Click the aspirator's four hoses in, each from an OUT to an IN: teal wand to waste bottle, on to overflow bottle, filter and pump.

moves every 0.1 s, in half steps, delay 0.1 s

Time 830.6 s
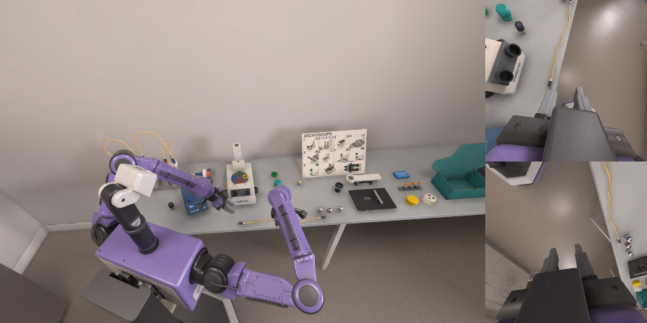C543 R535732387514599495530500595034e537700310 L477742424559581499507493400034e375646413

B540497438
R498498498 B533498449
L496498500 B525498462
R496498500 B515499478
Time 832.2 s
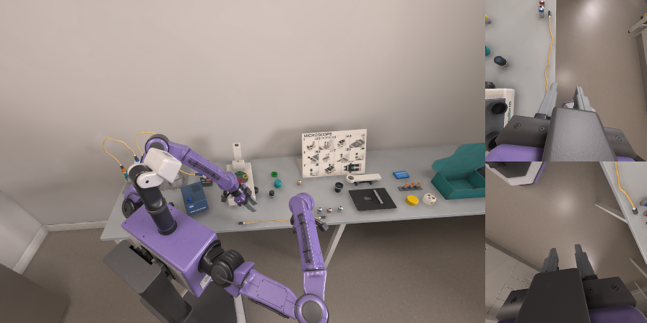C543 R550732376513599493548500588034e538700299 L501742424557581488488493401034e403646436

Le496506514
Le494512526
Le489518536
Le489522538
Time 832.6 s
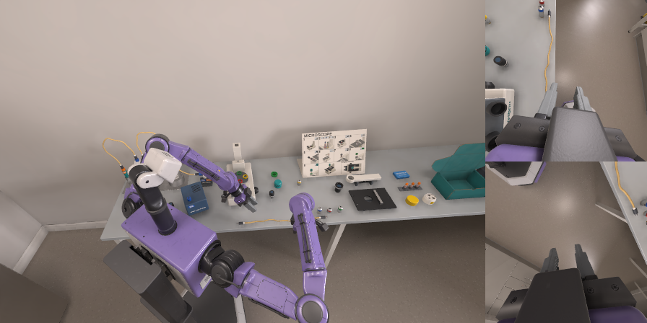C543 R550732376513599493548500588034e538700299 L501742424557581488488494401034e403647438

Le489526542
Le487532548
Le487538552
R500506508500498500500 L498504502500500502500e489540550
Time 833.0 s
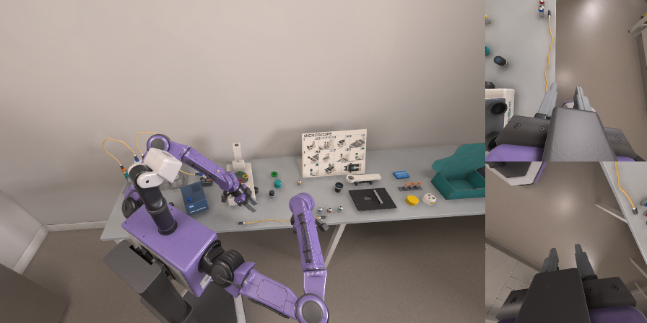C543 R550732376513599493548500588034e538700299 L501742424557581487487493401034e401651445

R502520528500492500500 L492514504502498508500e498532534
R505538552500486500500 L484530508502496516500e508522516
R507554574500480500500 L476544510504496526500
R509566590500476500500 L472554512504494532500
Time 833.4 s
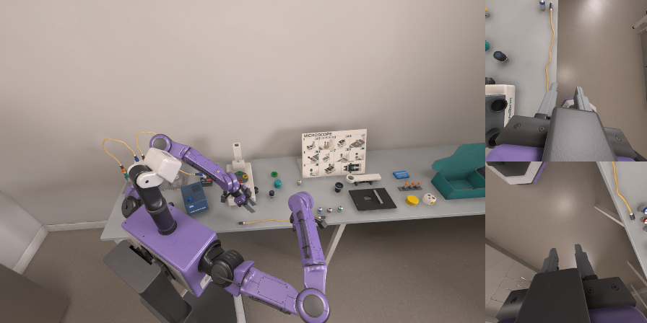C543 R551738383513599493542501591034e540695304 L498746425550586489490494401034e401657452

R509572600502474500500 L468560512503494536500
R509574602502474500500 L466562514503492536500
R508574604502474500500 L464562513505494536500
R509574602502472500500 L464560513505494536500
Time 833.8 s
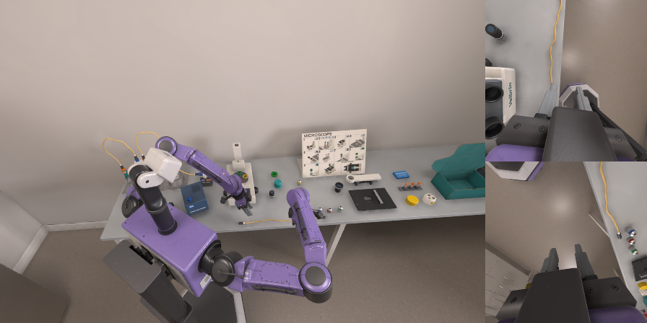C543 R552749398514599494530501595034e543688315 L494755427534594493495494400034e405660451

R508574604502472500500e510500604 L464560511505494536500
R509574602504472500500 L466560512503492538500
R507576602504474500500 L466558512503494538500e540536493
R509574602502474500500 L466556514503494536500e540542495
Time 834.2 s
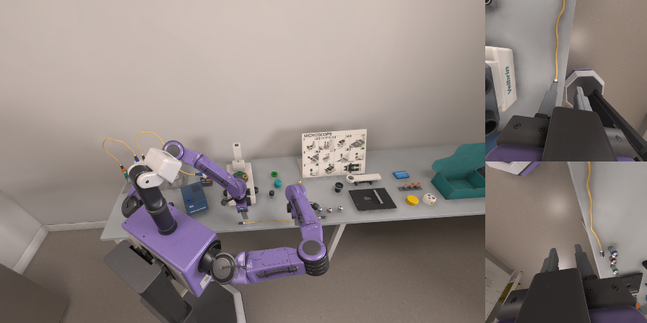C543 R554762416514599497514501599034e545686334 L487766429512599496500496400034e412664449

R507574602502474500500 L466556512506494534500e536546499
R507568594502474500500 L468550512506494532500
R505554578504480500500 L474540508504496526500
R503538554502486500500 L482526506502496518500
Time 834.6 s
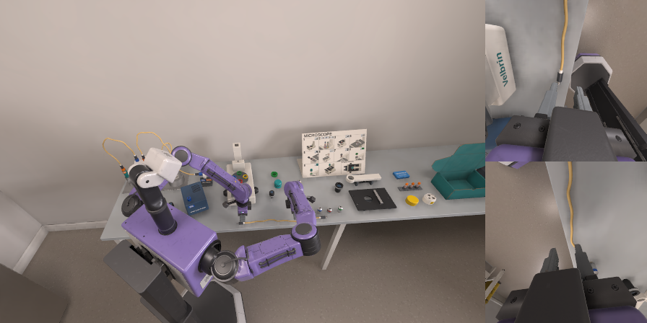C543 R555774433514599499499501600034e543691352 L482775432492600499504499400034e419671448

R502520530502492500500
L496504500
hold
hold
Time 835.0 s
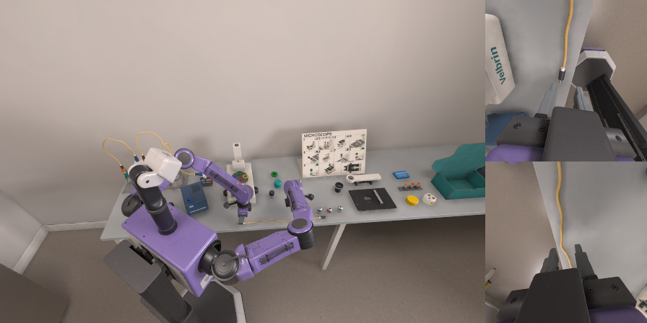C543 R556778438514599500494501600034e541694360 L480778432486599499505500400034e421674447

hold
L500520506500502500500
L500540512
L500560516502504500500
L502568516
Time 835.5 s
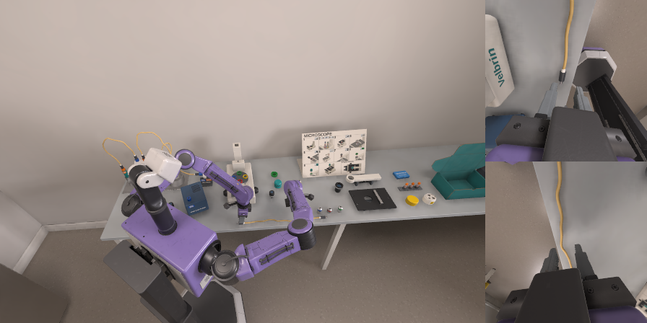C543 R556778438514599501494500600034e541694359 L480781433486599499504500400034e422676448

L502566512
L500556506
L500542502e508530502
L498528500e504526506
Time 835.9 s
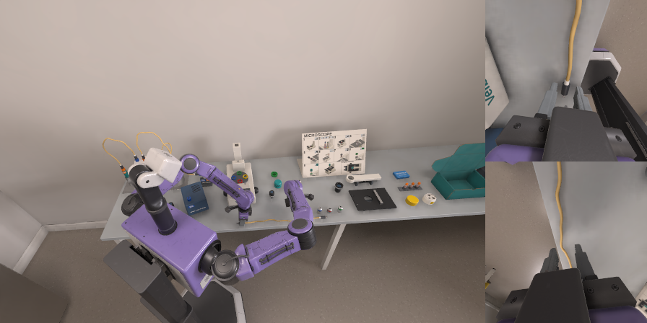C543 R556778438514599501494500600034e541694359 L480792435486599500503500400034e425683447

L500516500e502516504
Le500506502
hold
L500506500500500500466
